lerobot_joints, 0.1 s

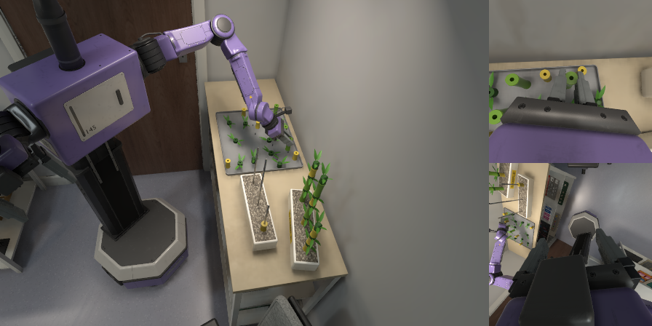R joints 154 68 67 103 -3 -131 101, 401 -292 526, 14 26 -96, -17 -94 -28, 94. L joints 118 75 24 101 -141 -46 -66, 536 531 85, 60 37 -71, 53 -85 0, 20. Torso joints 834. Base. Camera 856 -340 1014, -33 54 -77, 81 59 6
{"right_j1.pos": 153.7, "right_j2.pos": 68.3, "right_j3.pos": 67.2, "right_j4.pos": 103.5, "right_j5.pos": -3.2, "right_j6.pos": -131.2, "right_j7.pos": 100.7, "right_grip.pos": 100, "left_j1.pos": 117.7, "left_j2.pos": 74.5, "left_j3.pos": 24.1, "left_j4.pos": 100.8, "left_j5.pos": -141.4, "left_j6.pos": -45.9, "left_j7.pos": -66.4, "left_grip.pos": 21, "t1.pos": 834.1, "forward.pos": 0.0, "left.pos": 0.0, "turn_left.pos": 0.0}

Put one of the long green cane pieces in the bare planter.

{"right_j1.pos": 153.7, "right_j2.pos": 68.3, "right_j3.pos": 67.2, "right_j4.pos": 103.5, "right_j5.pos": -3.2, "right_j6.pos": -131.3, "right_j7.pos": 100.7, "right_grip.pos": 100, "left_j1.pos": 123.2, "left_j2.pos": 74.7, "left_j3.pos": 25.2, "left_j4.pos": 108.6, "left_j5.pos": -131.1, "left_j6.pos": -61.9, "left_j7.pos": -60.7, "left_grip.pos": 15, "t1.pos": 834.1, "forward.pos": 0.3, "left.pos": 0.0, "turn_left.pos": 0.0}
